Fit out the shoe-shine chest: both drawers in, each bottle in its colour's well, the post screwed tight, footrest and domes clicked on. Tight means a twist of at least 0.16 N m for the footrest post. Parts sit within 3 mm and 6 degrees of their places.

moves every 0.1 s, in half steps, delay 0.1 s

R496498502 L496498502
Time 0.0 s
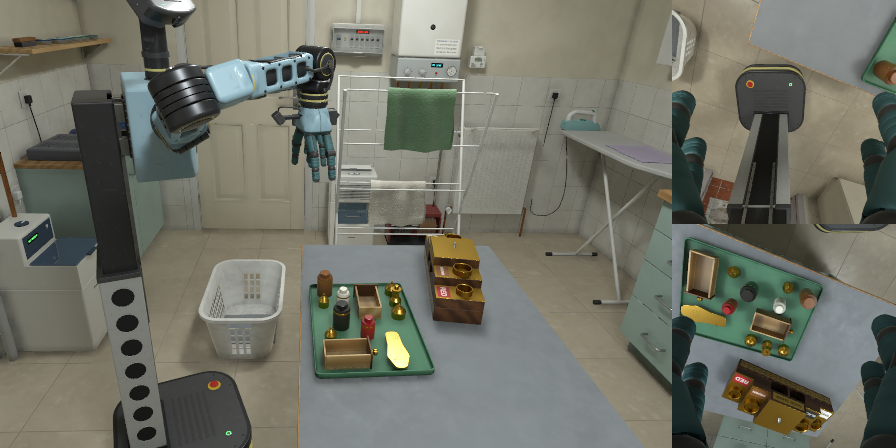C524 R489581504500600500459500591111t519434631i519566631m481566631r481434631e437536449 L483597582500600500541500409112t519566631i519434631m481434631r481566631e433556639

B501500497
B502498491
B505496482
B507494473
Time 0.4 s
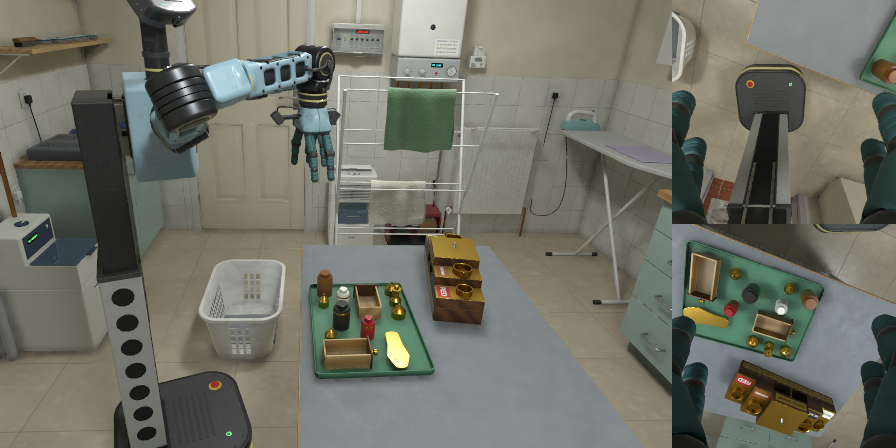C524 R489580502500600500462500592111t519434631i519566631m481566631r481434631e436536447 L485597579500600500539500408112t519566631i519434631m481434631r481566631e437556636

B510493463
B512491455
B514489448
B515487441
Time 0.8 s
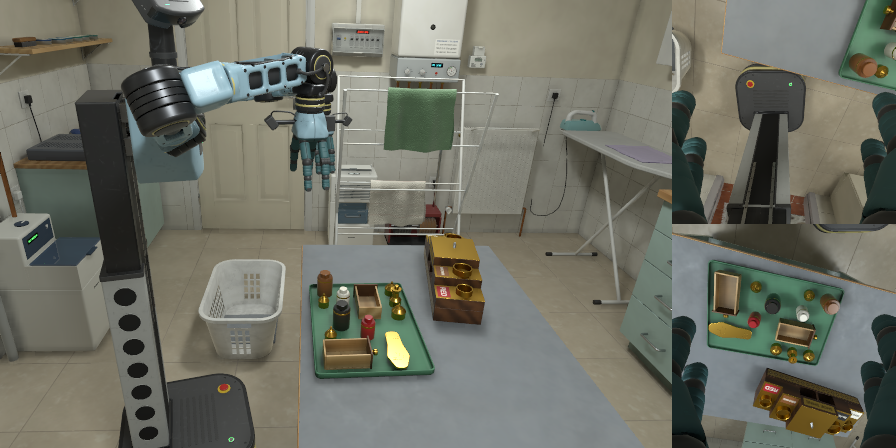C524 R488581488500600500472500596111t519434631i519566631m481566631r481434631e430536441 L492597566500600500528500404112t519566631i519434631m481434631r481566631e448556630

B517486435
B518485430
B519484425
B520484422
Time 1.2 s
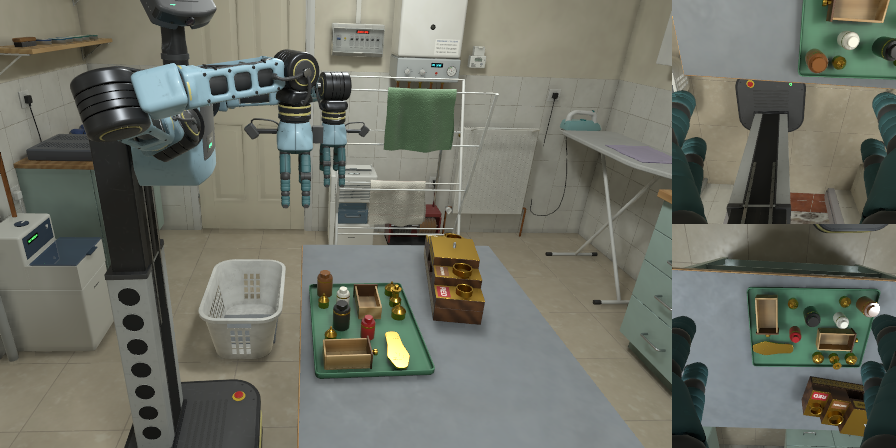C524 R479581460500600500495500600111t519434631i519566631m481566631r481434631e411536428 L502597535500600500505500400112t519566631i519434631m481434631r481566631e475556605

B520483420
B520483419
B521483419
B521483420
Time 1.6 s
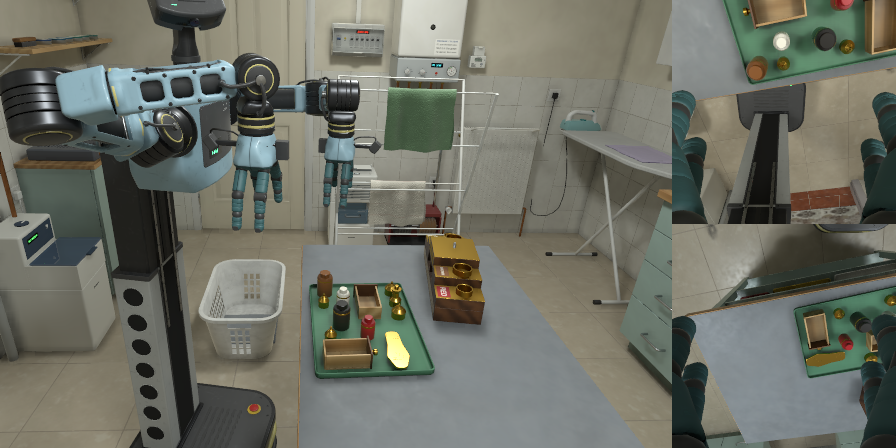C524 R464581435500600500519500598111t519434631i519566631m481566631r481434631e390536419 L504597501500600500481500402112t519566631i519434631m481434631r481566631e496556576

B520483422
B519484425
B518485429
B517486434
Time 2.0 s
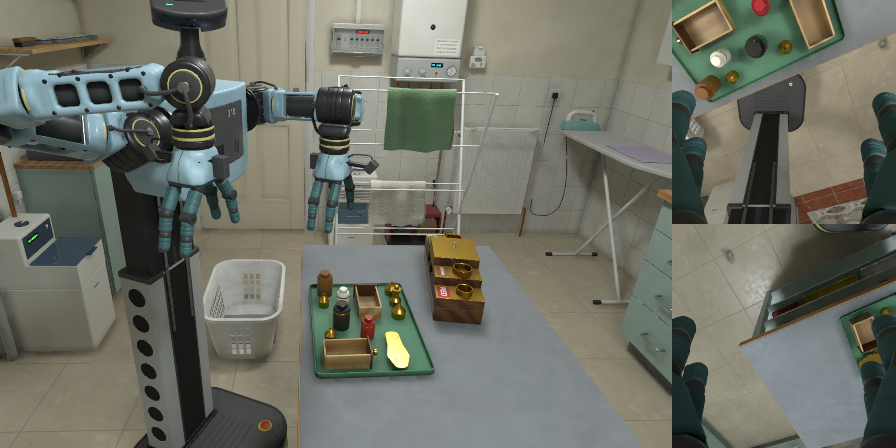C524 R445581414500600500541500591111t519434631i519566631m481566631r481434631e368536417 L499597470500600500459500409112t519566631i519434631m481434631r481566631e507556545

B515487441
B514489447
B512491455
L500500504 B510493463
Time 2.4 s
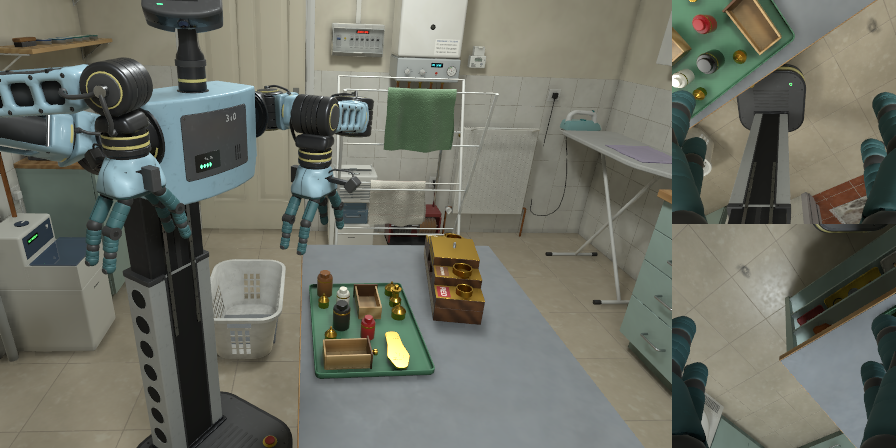C524 R428581403500600500556500583111t519434631i519566631m481566631r481434631e353536417 L490597449500600500444500417112t519566631i519434631m481434631r481566631e512556522

B507494472
B505496480
B503498489
hold
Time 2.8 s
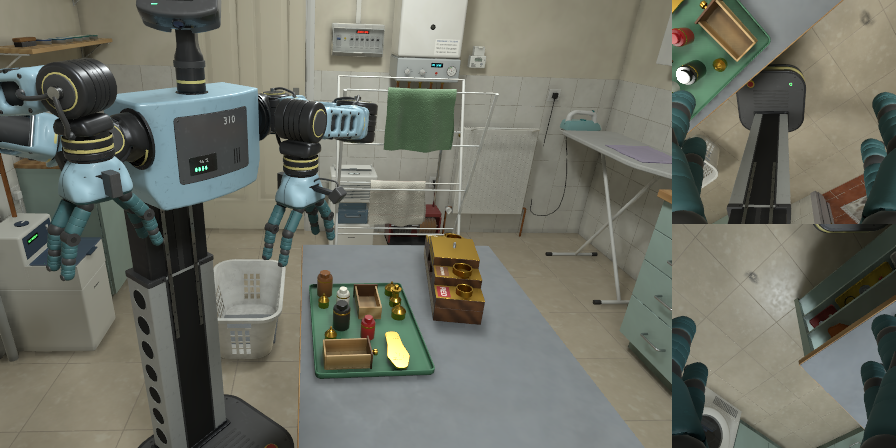C524 R421581399500600500561500579111t519434631i519566631m481566631r481434631e348536418 L486597441500600500439500420112t519566631i519434631m481434631r481566631e512556513

hold
hold
hold
hold
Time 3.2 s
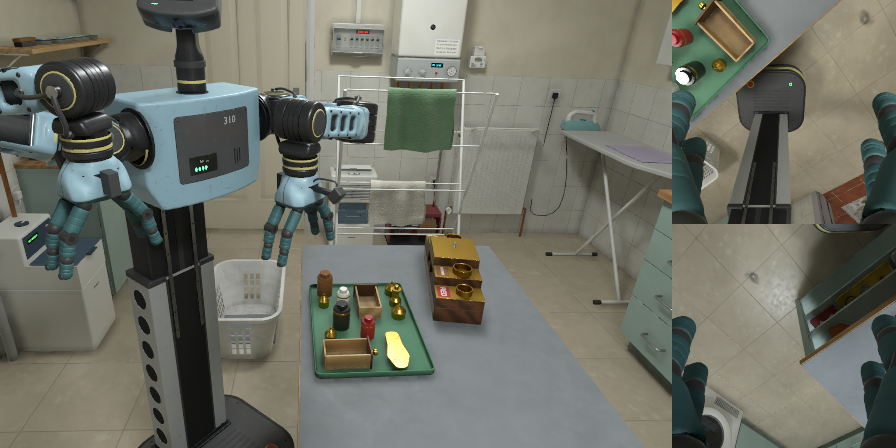C524 R421580399500600500561500579111t519434631i519566631m481566631r481434631e348536418 L486597441500600500439500421112t519566631i519434631m481434631r481566631e512556512

L509508507500492500500t500494500i500506500m500506500r500494500
L522516517500484500500t500488500i500512500m500512500r500488500
L540530529500472500500t500488500i500512500m500512500r500488500
L554540537500462500500t500489500i500511500m500511500r500489500
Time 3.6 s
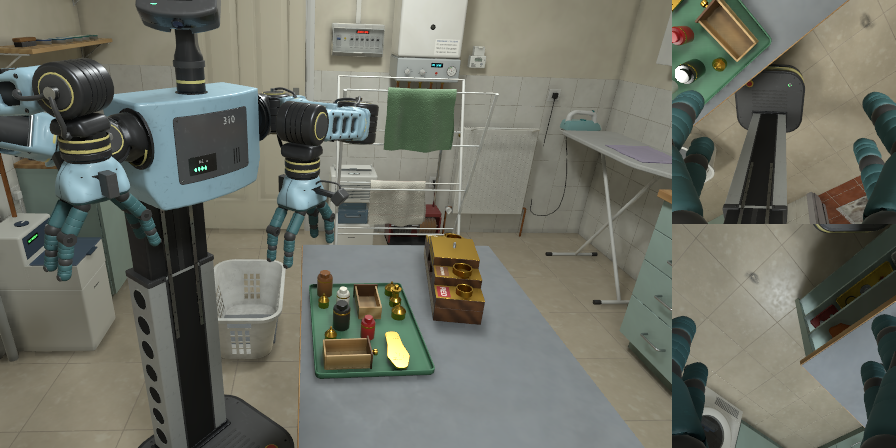C524 R421581399500600500561500579111t519434631i519566631m481566631r481434631e348536418 L489599443500600500445500416095t519555631i519444631m481444631r481556631e514557514

L562550542500456500500
L567554544500452500500t500488501i500518501m500518501r500482501
L567558544500452500500t500497500i500503500m500503500r500497500
L567562544500452500500t500496500i500506500m500506500r500494500
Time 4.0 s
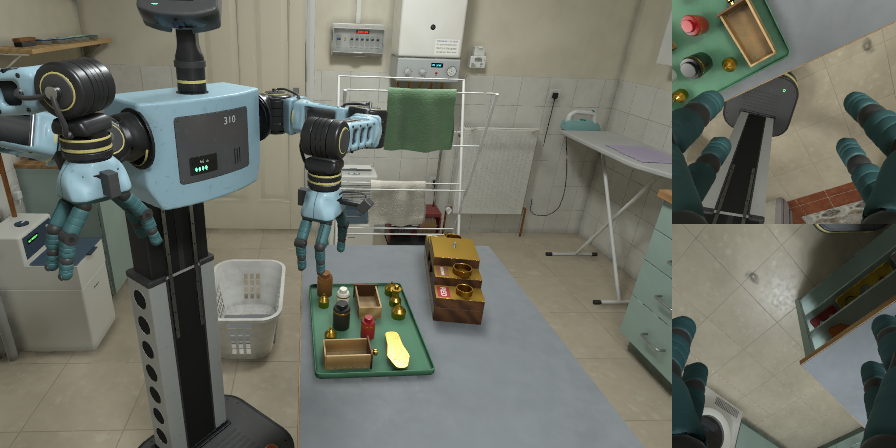C524 R421581399500600500561500579111t519434631i519566631m481566631r481434631e347536418 L499608449500600500467500405072t519544632i519457632m481457632r481543632e520562522

L567576544499452498500t500502499i500497499m500497499r500503499
L566594545500452500500
L559610539500458500500
L550624534500464500500
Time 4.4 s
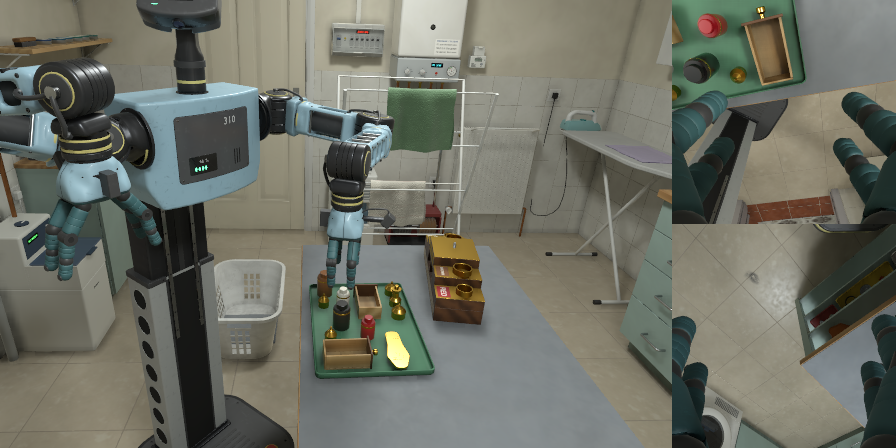C524 R421581399500600500561500579111t519434631i519566631m481566631r481434631e347536419 L510621455500600500493500400076t519546631i519454631m481454631r481546631e524568531

L537632528499472498500
L529638523499478498500
L519640516499486498500
L513638512500490500500
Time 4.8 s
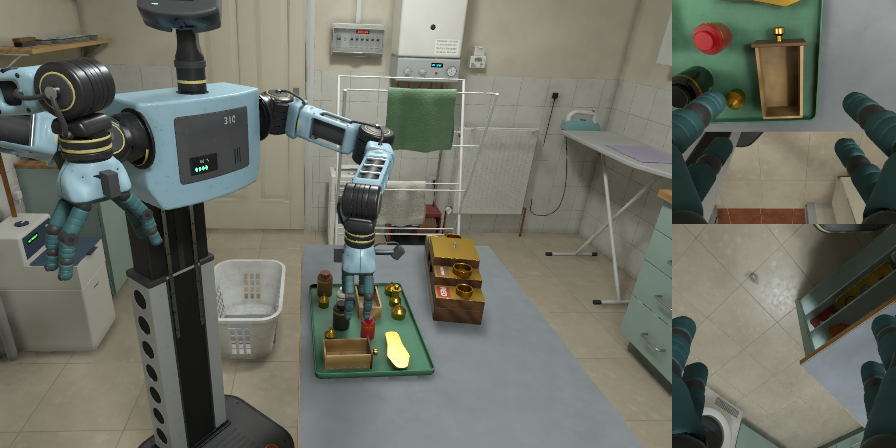C524 R421581399500600500561500579111t519434631i519566631m481566631r481434631e347536419 L515643458500600500506500400076t519546631i519454631m481454631r481546631e524578534

L508620510
L503596507
L500560504
hold
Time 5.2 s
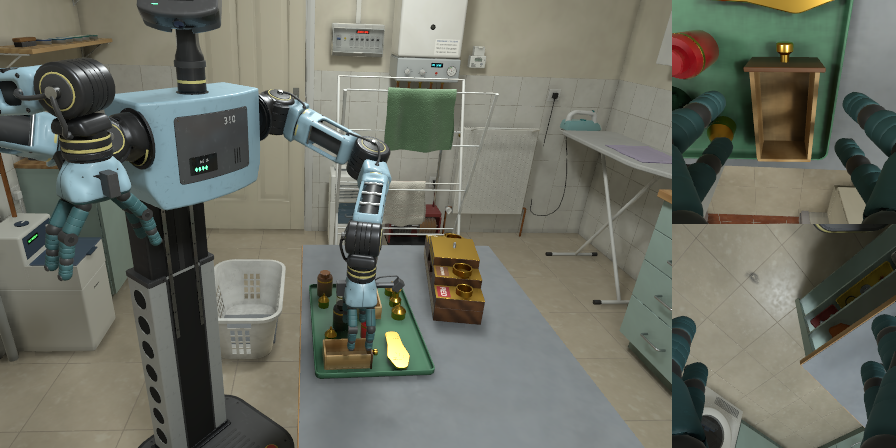C524 R421581399500600500561500579111t519434631i519566631m481566631r481434631e347536419 L516660459499600501509501400076t519546631i519454631m481454631r481546631e521585533

L499512503499500498500
L499502503
hold
hold
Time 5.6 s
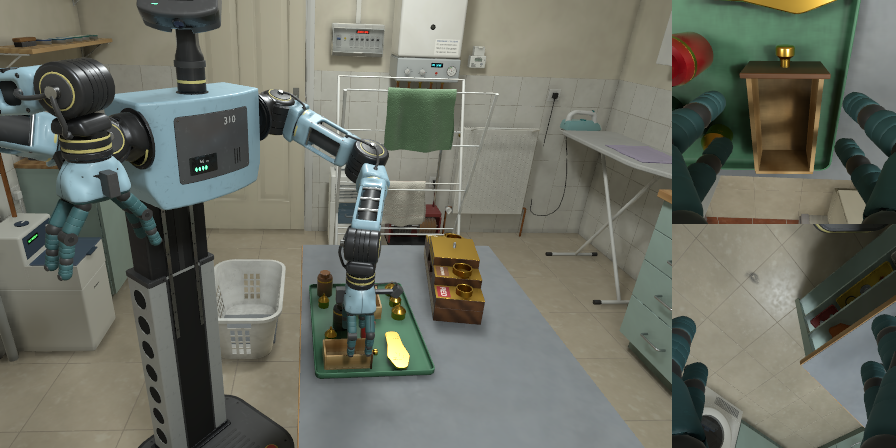C524 R421581399500600500561500579111t519434631i519566631m481566631r481434631e347536419 L516661459500600501509501400076t519546631i519454631m481454631r481546631e521585533

hold
hold
L500498504
hold
L500498504
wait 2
L499516503t500495500i500505500m500505500r500495500
L501534502
L498548501t500495500i500505500m500505500r500495500
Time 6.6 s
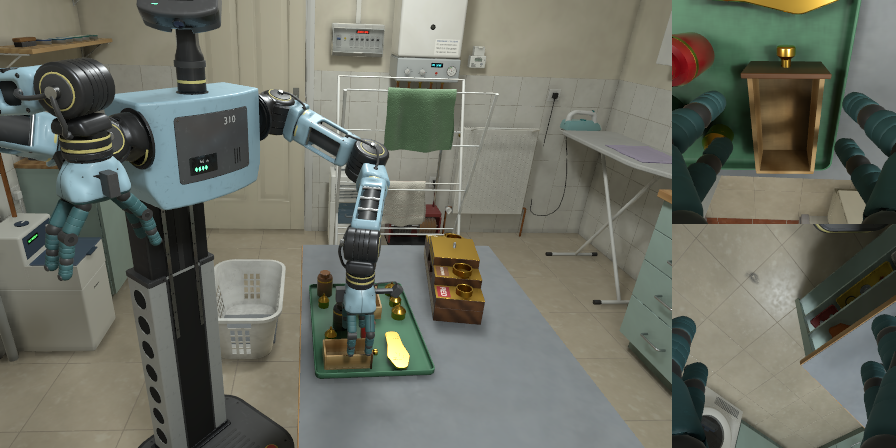C524 R421581399500600500561500579111t519434631i519566631m481566631r481434631e347536419 L516662459500600500509500400072t519544631i519456631m481456631r481544631e521586533

L501550502t500495500i500505500m500505500r500495500
L499538503t500495500i500505500m500505500r500495500
Lt500495500i500505500m500505500r500495500
Lt500495500i500505500m500505500r500495500
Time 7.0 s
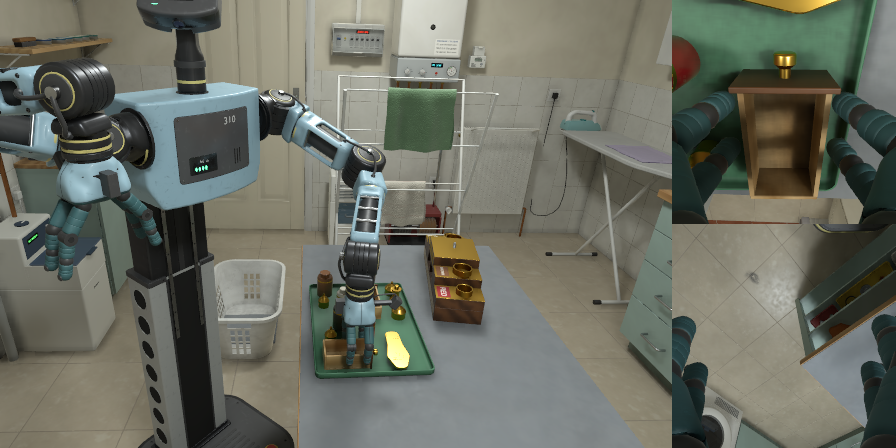C524 R421581399500600500561500579111t519434631i519566631m481566631r481434631e347536419 L516669459500600501509501400062t519538631i519461631m481461631r481539631e519589532

Lt500495500i500505500m500505500r500495500
Lt500500501i500501500m500505500r500495500
Lt500497499i500505499
Lt500490499i500515498m500515498r500486498
L499494503t500483497i500524495m500524495r500476495
L499470503t500483496i500526494m500526493r500474493
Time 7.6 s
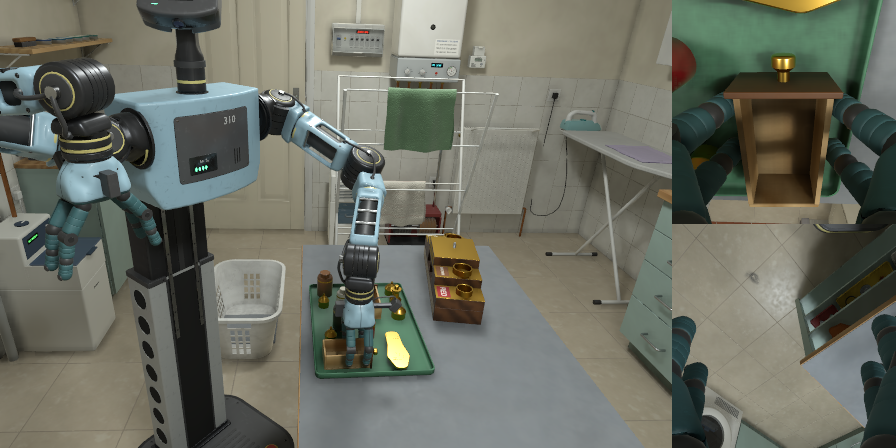C524 R421581399500600500561500579111t519434631i519566631m481566631r481434631e347536418 L516670459500600500509500400053t519534631i519465631m481465631r481535631e519589531

L500442504498496501500
L505410517498486501500
L511392537500470500500i500526494
L518398566500446500500r500476494
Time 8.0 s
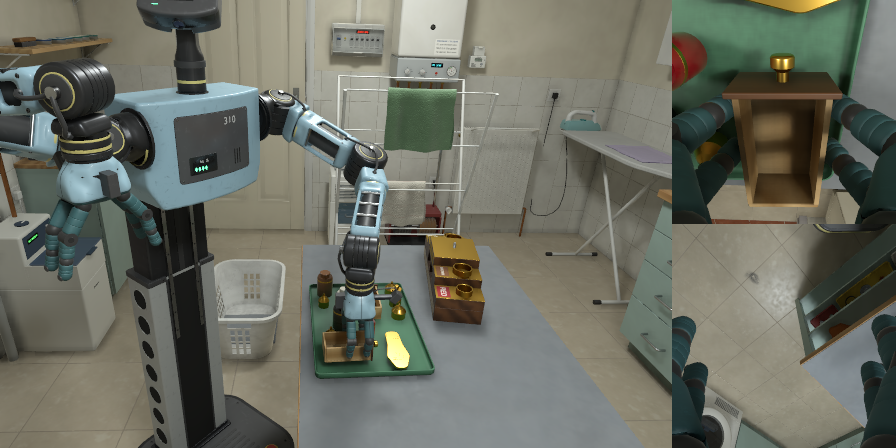C524 R421581399500600500561500579111t519434631i519566631m481566631r481434631e347536419 L516661460500600500513500401052t519533630i519465631m481465631r481534631e523584536

L527418593500424500500
L532442612500408500500
L536460621501400502500
L535472624501396502500
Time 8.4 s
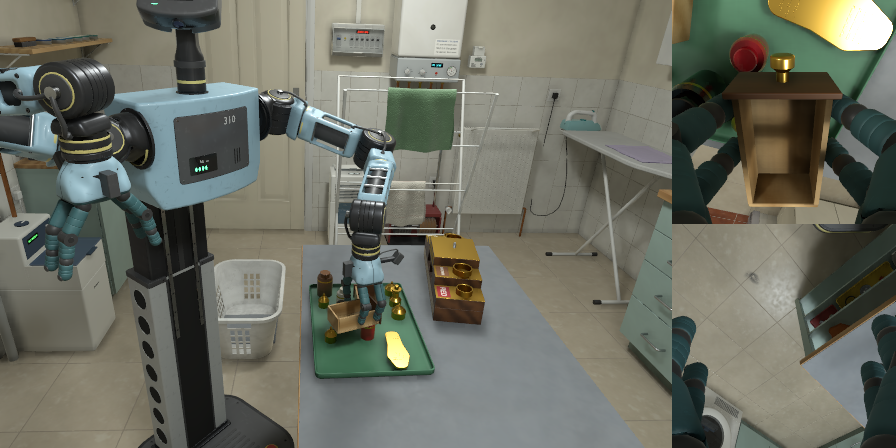C524 R421581399500600500561500579111t519434631i519566631m481566631r481434631e347536418 L521648474501600499550499413052t519533630i519465631m481465631r481534631e528580552

L535480624501394502500
L534486622501394502500
L535490624503396501500
L535492624503396501500
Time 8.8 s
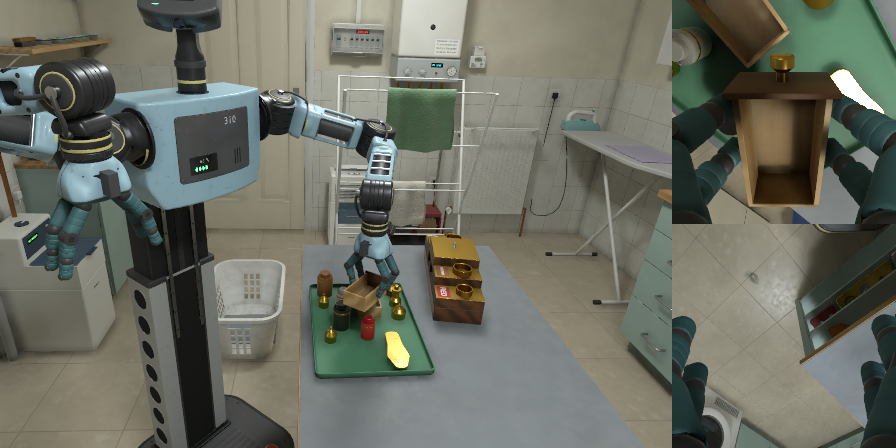C524 R421581399500600500561500579111t519434631i519566631m481566631r481434631e347536418 L526645493500600499589499454052t519533630i519465631m481465631r481534631e528578571

L537494623503396501500
L537496623501396502500
L537498623501396502500
L537502623501396502500
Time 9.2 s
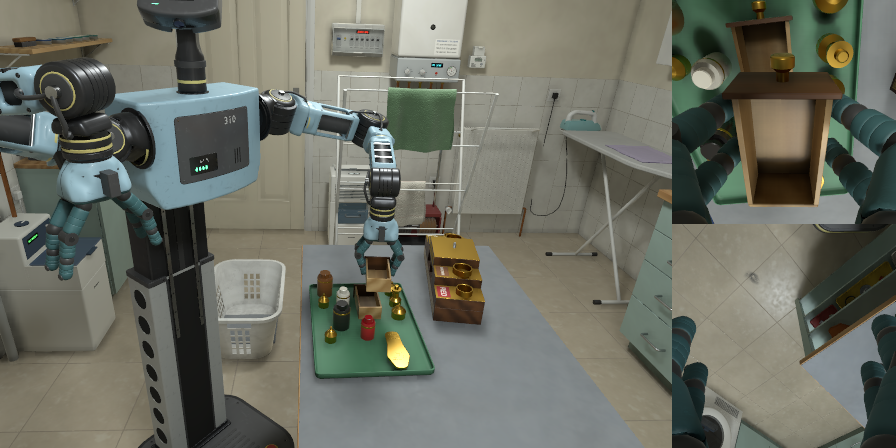C524 R421580399500600500561500579111t519434631i519566631m481566631r481434631e348536418 L532644512500600499600500509052t519533630i519465631m481465631r481534631e523574589

L538504621500396500500
L540508620502396499500
L542512619502396499500
L546520619502398499500
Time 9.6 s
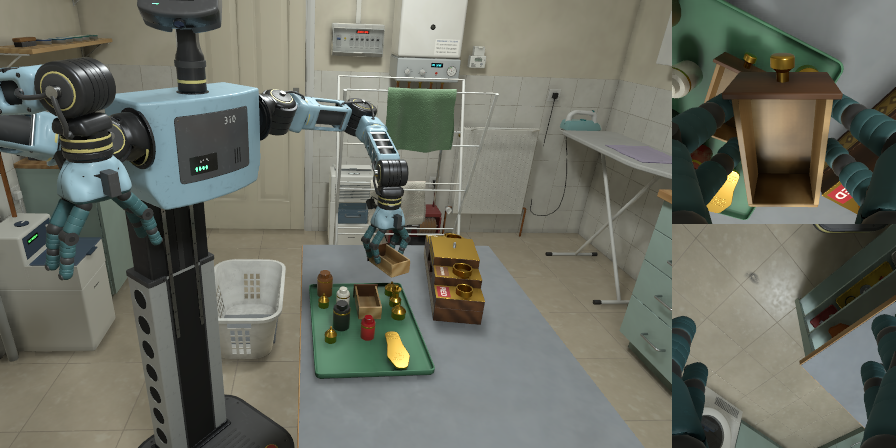C524 R421580399500600500561500579111t519434631i519566631m481566631r481434631e348536418 L538645531500600499579500562052t519533630i519465631m481465631r481534631e515569603

L552528617500398500500
L558546612500404500500
L561560603500412500500
L557566576502434499500
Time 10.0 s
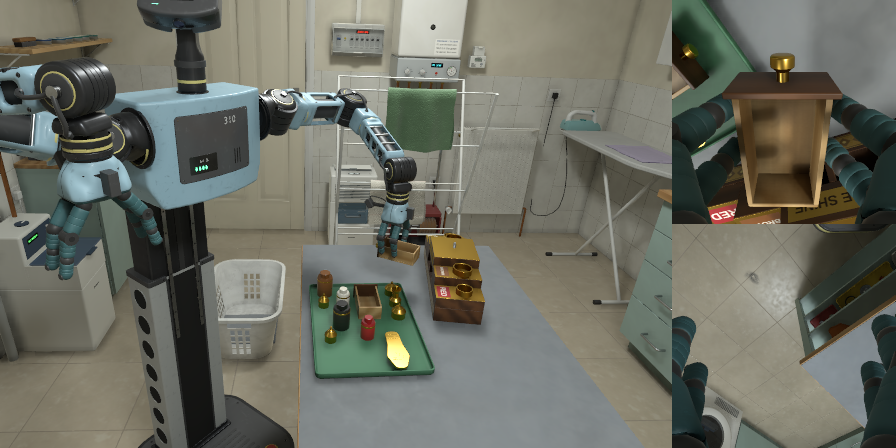C524 R421580399500600500561500579111t519434631i519566631m481566631r481434631e348536418 L547651548500600499535501594052t519533630i519465631m481465631r481534631e510566609

L545564548502458499500
L529546523
L515524509
hold
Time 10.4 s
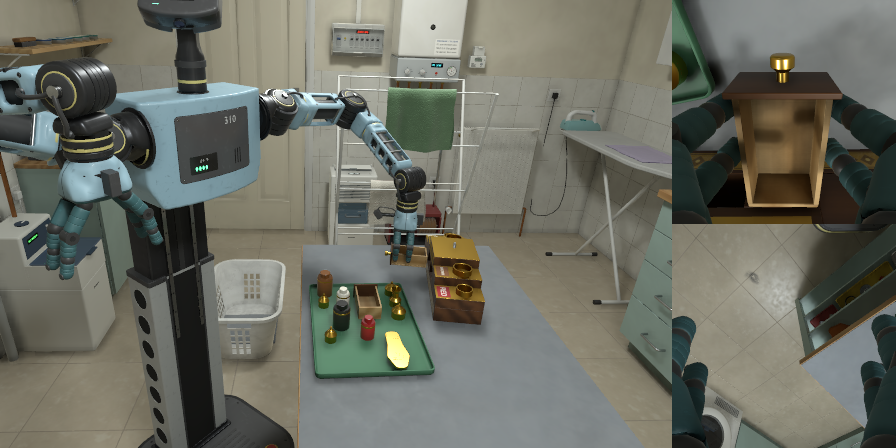C524 R421580399500600500561500579111t519434631i519566631m481566631r481434631e348536418 L554660556499600500512500599052t519533630i519465631m481465631r481534631e511568607

L498502501499498498500
L498500501
hold
hold
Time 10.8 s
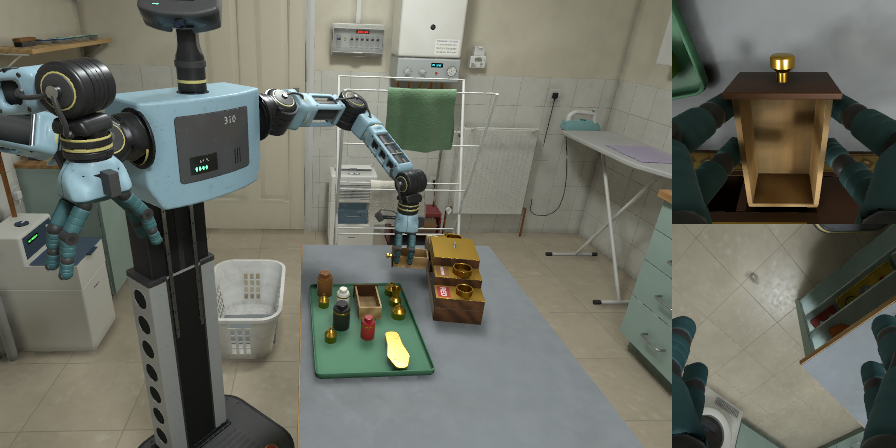C524 R421580399500600500561500579111t519434631i519566631m481566631r481434631e348536418 L554661556500600500511500599052t519533630i519465631m481465631r481534631e511568607

L502500499500502500500
L503500497
L507500497
L514498497500502500500
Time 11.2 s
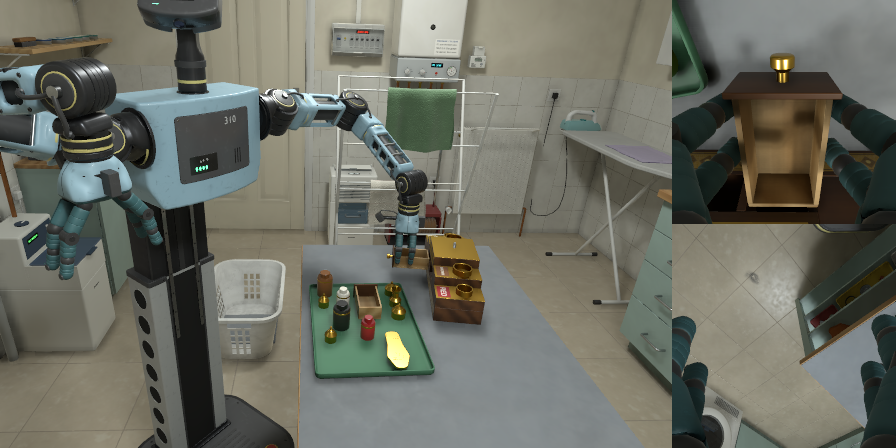C524 R421580399500600500561500579111t519434631i519566631m481566631r481434631e348536418 L555661556500600500511500599052t519533630i519465631m481465631r481534631e512569607

L521498498
L527498498
L533498495
L535498497
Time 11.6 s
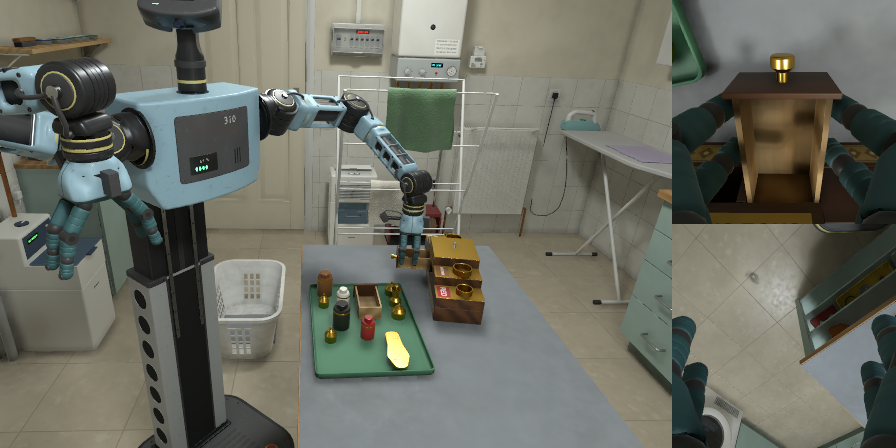C524 R421580399500600500561500579111t519434631i519566631m481566631r481434631e348536418 L559661556500600500512500599052t519533630i519465631m481465631r481534631e513570605

L535498497
L531498496e516504481
L521498498
hold
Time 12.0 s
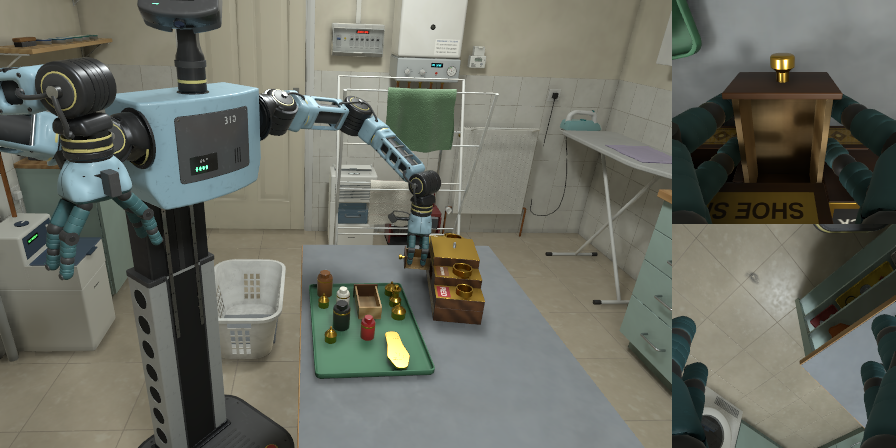C524 R421580399500600500561500579111t519434631i519566631m481566631r481434631e348536418 L564661555500600500512500599052t519533630i519465631m481465631r481534631e515571602

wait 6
L498500501
hold
hold
Lt500492499i500514498m500514498r500487498
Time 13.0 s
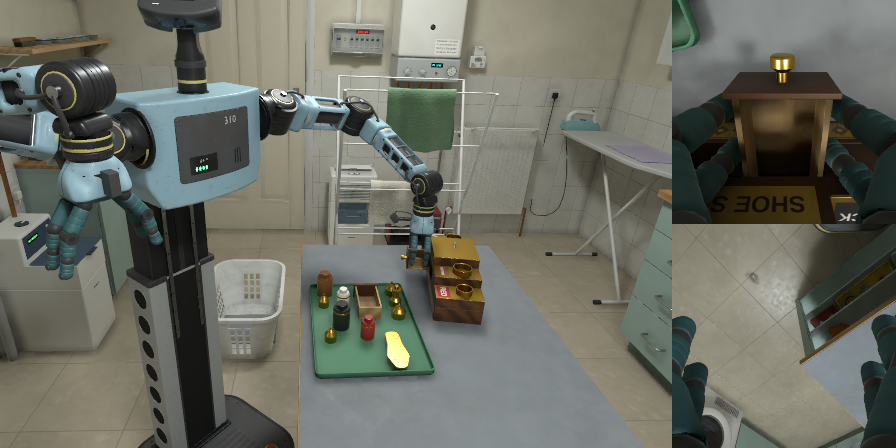C524 R421580399500600500561500579111t519434631i519566631m481566631r481434631e348536418 L565661555500600500512500599053t519534631i519465631m481465631r481534631e516571602

Lt500499500i500499500m500500501r500500501
Lt500502500i500498500m500498500r500502500
Lt500504500i500496500m500496500r500504500
Lt500511500i500490500m500490499r500510499
Lt500512500i500490500m500490499r500511499
Lt500507500i500494500m500493500r500508500
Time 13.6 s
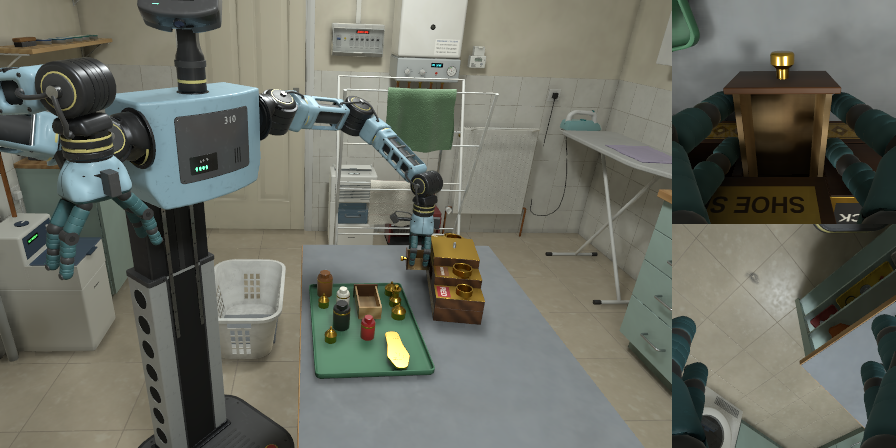C524 R421580399500600500561500579111t519434631i519566631m481566631r481434631e348536418 L565661555500600500512500599068t519542631i519458631m481458631r481541631e516571602

Lr500503500
hold
hold
L496484500m500501500
L494456500500498500500
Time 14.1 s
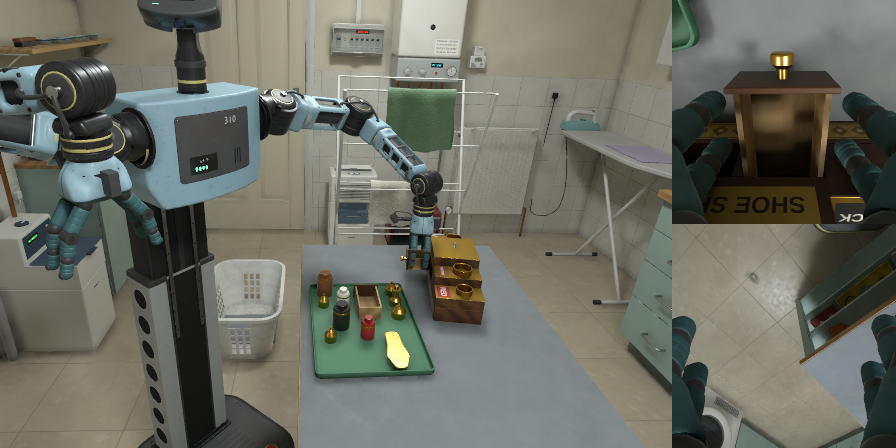C524 R421580399500600500561500579111t519434631i519566631m481566631r481434631e348536418 L565661555500600500512500599076t519546631i519454631m481453631r481546631e516571602

L475440508
L442444521
L416464543
L402488561
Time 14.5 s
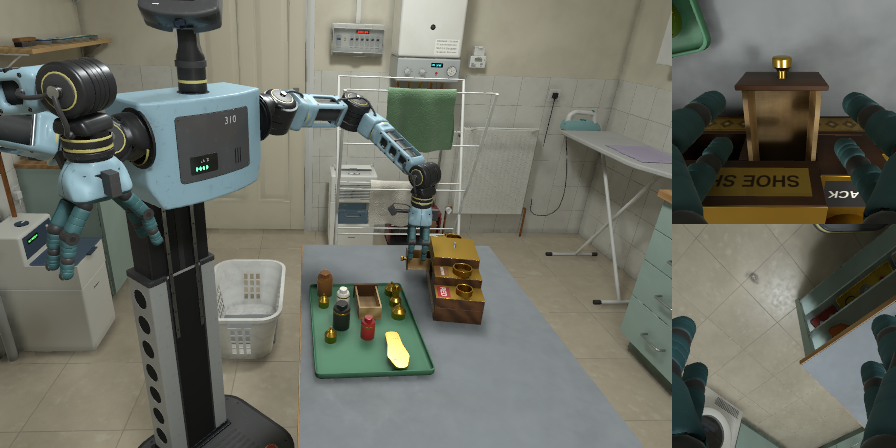C524 R421581399500600500561500579111t519434631i519566631m481566631r481434631e348536418 L560653556500600500511500599076t519546631i519454631m481454631r481546631e510566608

L417514562
L447538545
L482544525
L508534510
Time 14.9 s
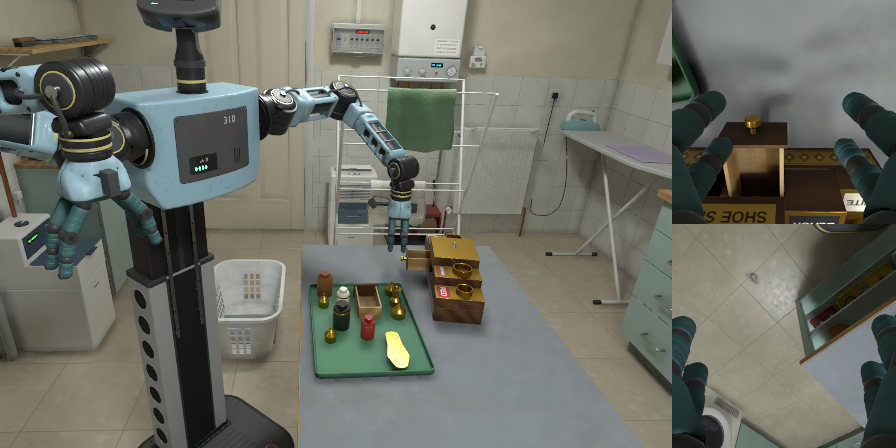C524 R421580400500600500561500579111t519434631i519566631m481566631r481434631e348536418 L549655565500600500511500599076t519546631i519454631m481454631r481546631e504562614

L532518500
L557506496
L572500492
L581498491
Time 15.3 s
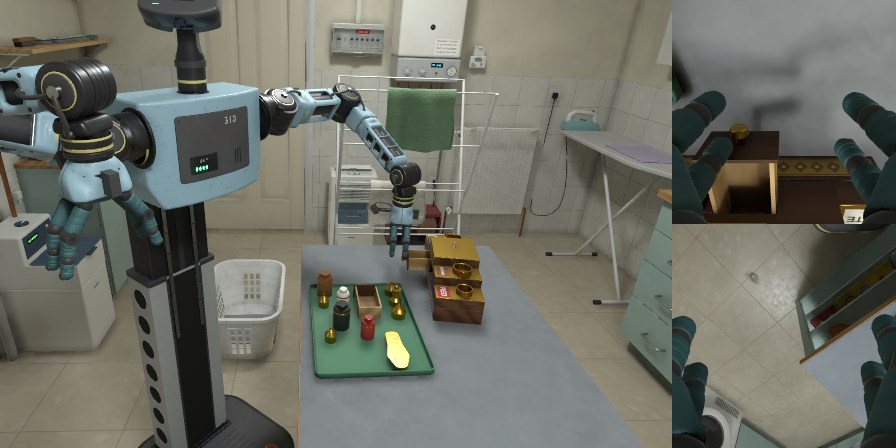C524 R421580399500600500561500579111t519434631i519566631m481566631r481434631e348536418 L555659565500600500511500599076t519546631i519454631m481454631r481546631e508565610

L574498492
L558498494
L540498497
hold
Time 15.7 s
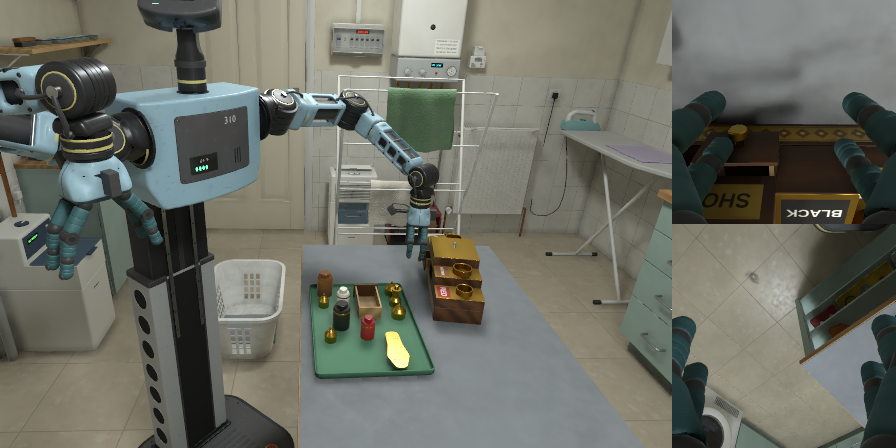C524 R421580399500600500561500579111t519434631i519566631m481566631r481434631e348536418 L566659564499600500511500599076t519546631i519454631m481454631r481546631e513569605

hold
hold
hold
hold
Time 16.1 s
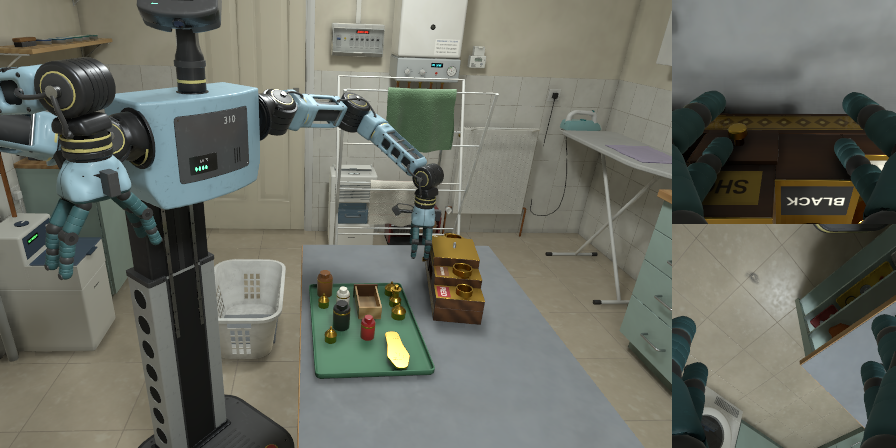C524 R421580399500600500561500579111t519434631i519566631m481566631r481434631e348536418 L567659564499600500511500599076t519546631i519454631m481454631r481546631e513569605

L494496500t500493500i500506500m500505500r500494500
L483494500499500498500t500487500i500512500m500511500r500488500
L472488490499508498500t500487500i500512500m500511500r500488500
L461482477500518500500t500488500i500512500m500511500r500488500
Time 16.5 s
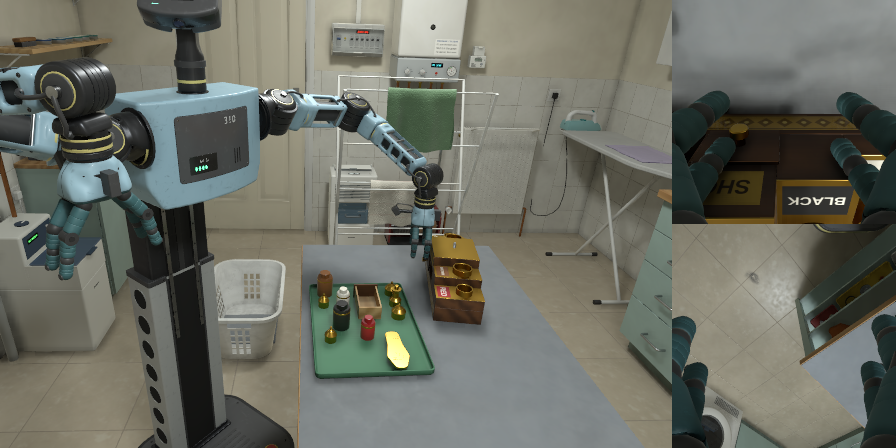C524 R421580399500600500561500579111t519434631i519566631m481566631r481434631e348536418 L567659563500600500512500599065t519539631i519459631m481458631r481541631e513569605

L439478451500538500500t500493500i500512500m500512500r500488500
L420478429500554500500t500495500i500505500m500510500r500495500
L404482412500566500500t500496500i500505500m500506500r500495500
L396486402500572500500t500498500i500504499m500503499
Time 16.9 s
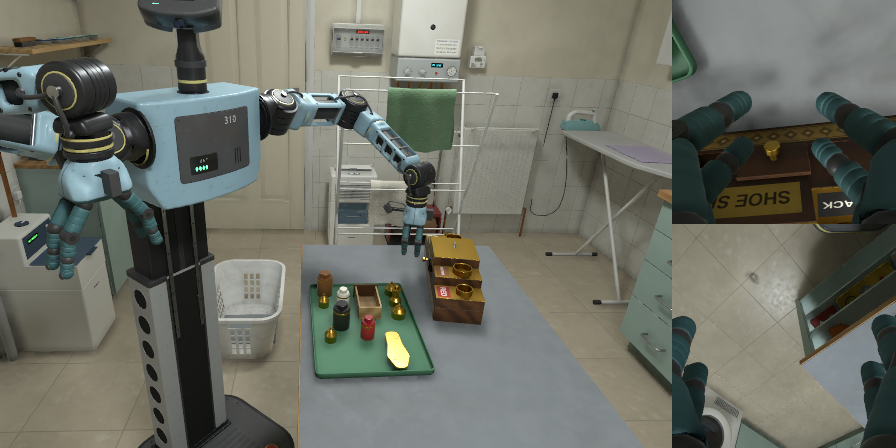C524 R421580400500600500561500579111t519434631i519566631m481566631r481434631e348536418 L557655556501600500532500595040t519527631i519472631m481472632r481528631e511567607

L392490399501576502500t500493498i500512497m500510497r500488497
L390490398499578503500t500497500i500506499m500507499r500495499
L390492400499578503500t500501501i500499501m500499501r500501501e528518467
L389494401498578501500t500503501m500496501r500504501
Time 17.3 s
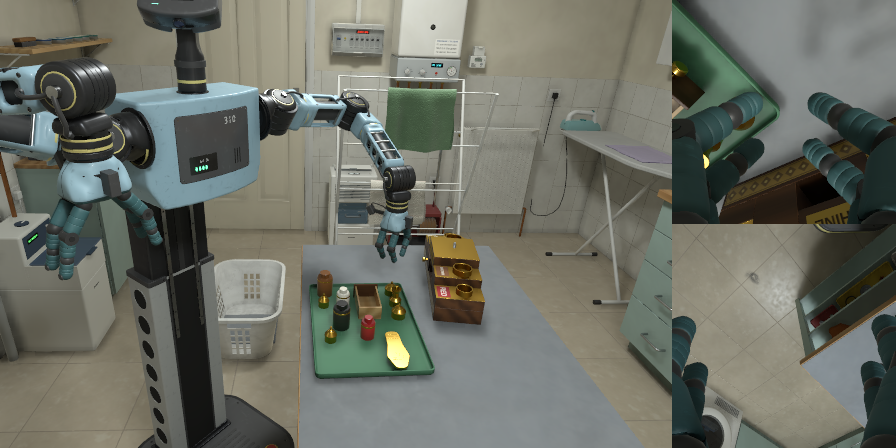C524 R421580399500600500561500579111t519434631i519566631m481566631r481434631e348536418 L540654539500600500567499574027t519523630i519480630m481480630r481521630e514570604

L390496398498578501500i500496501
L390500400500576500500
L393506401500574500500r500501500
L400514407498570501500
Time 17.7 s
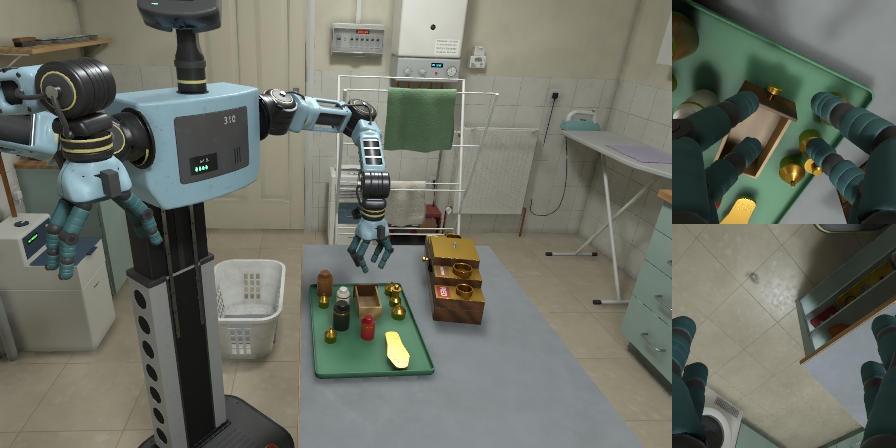C524 R421580399500600500561500579111t519434631i519566631m481566631r481434631e348536418 L523653523500600500592499540034t519525631i519475631m481475631r481525631e520575594

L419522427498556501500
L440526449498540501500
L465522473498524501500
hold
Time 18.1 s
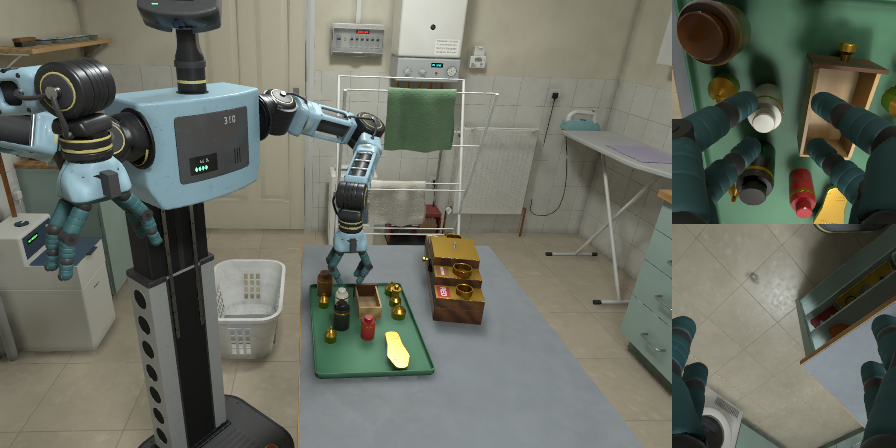C524 R421581399500600500561500579111t519434631i519566631m481566631r481434631e348536418 L511657512500600500599500511034t519525631i519475631m481475631r481525631e524581584

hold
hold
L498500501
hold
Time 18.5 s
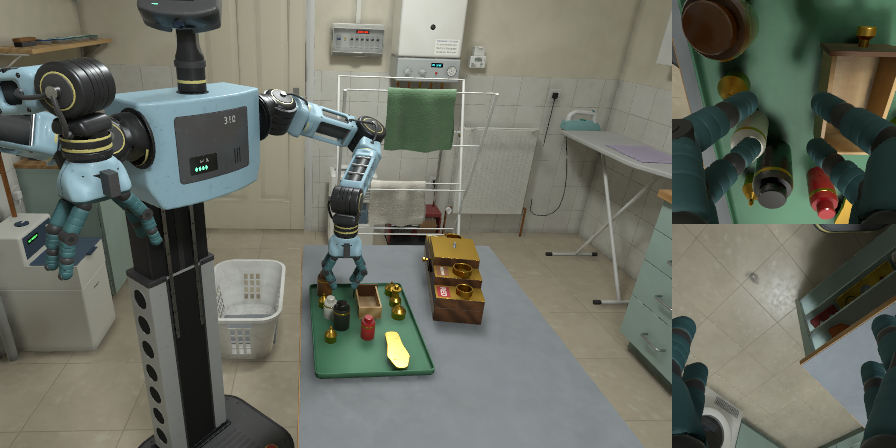C524 R421581399500600500561500579111t519434631i519566631m481566631r481434631e348536418 L510658511500600499600500507034t519525631i519475631m481475631r481525631e524582583

L498498501500498500500
L497490497500492500500
L493484492500486500500
L486482482500476500500e508498477
L479484474500466500500
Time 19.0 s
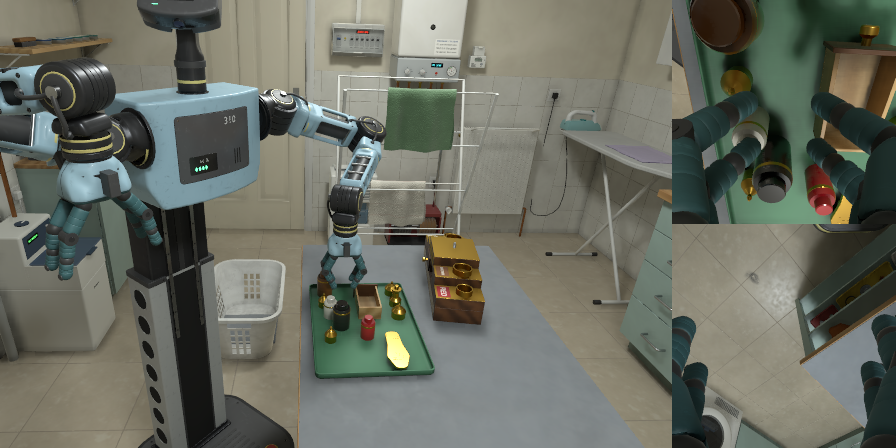C524 R421581399500600500561500579111t519434631i519566631m481566631r481434631e348536418 L509657510500600500599500512034t519525631i519475631m481475631r481525631e524582583

L474490467500460500500
L473496466500456500500
L473500466500456500500
L474506467500458500500
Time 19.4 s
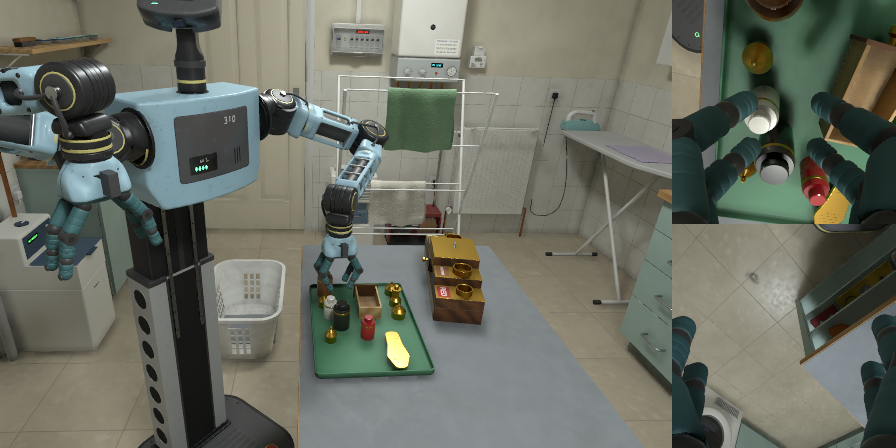C524 R421581399500600500561500579111t519434631i519566631m481566631r481434631e348536418 L505655505500600500595500533034t519525631i519475631m481475631r481525631e525583577

L479512474500464500500
L484518481500474500500
L489514489498484501500
hold
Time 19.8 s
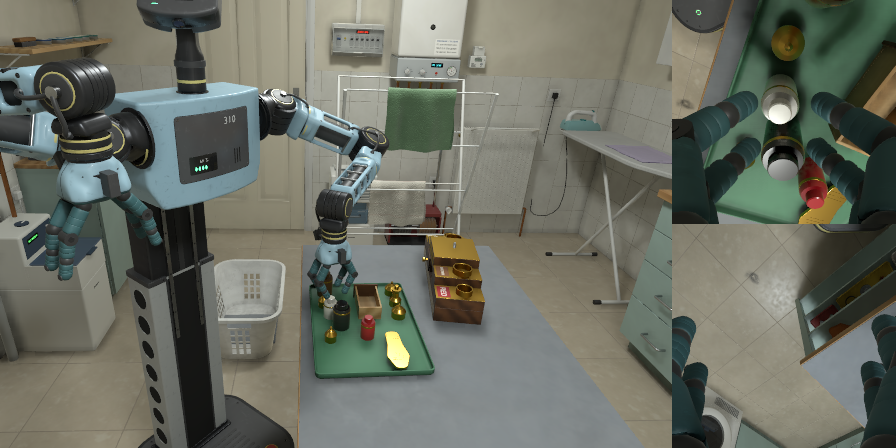C524 R421581399500600500561500579111t519434631i519566631m481566631r481434631e348536418 L502658500500600500586500551034t519525631i519475631m481475631r481525631e525587571

hold
hold
L499500503
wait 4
L502500504
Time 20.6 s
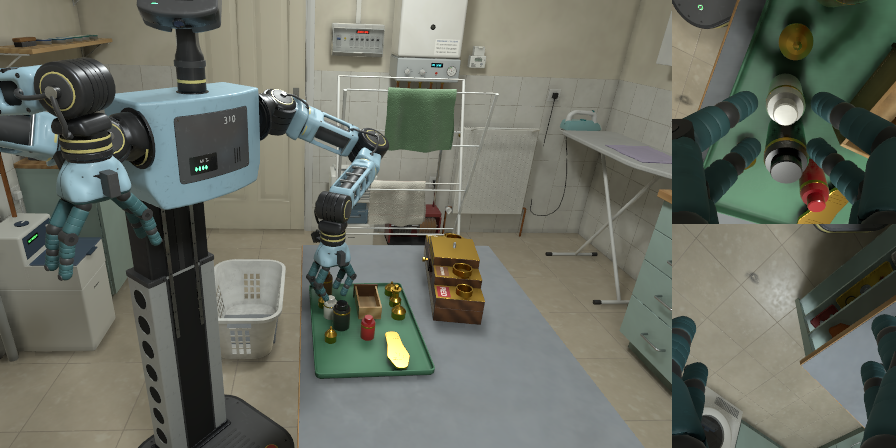C524 R421581399500600500561500579111t519434631i519566631m481566631r481434631e348536418 L502658500500600500586500552034t519525631i519475631m481475631r481525631e525588571

hold
hold
hold
L499520503t500495500i500505500m500505500r500495500
L499540503
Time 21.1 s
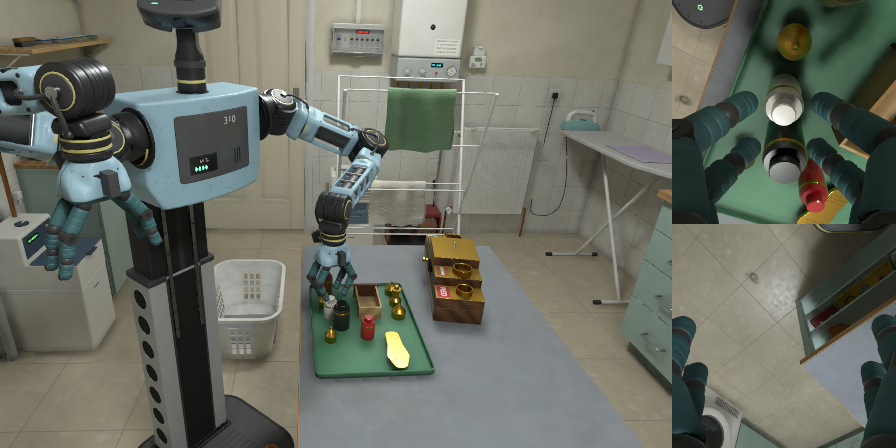C524 R421581399500600500561500579111t519434631i519566631m481566631r481434631e348536418 L502659500500600500586500552032t519524631i519476631m481476631r481524631e525588571

L499554503t500495500i500505500
L499556503t500495500i500505500m500505500r500495500
L499540503t500495500i500505500
Lt500495500i500505500m500505500r500496500
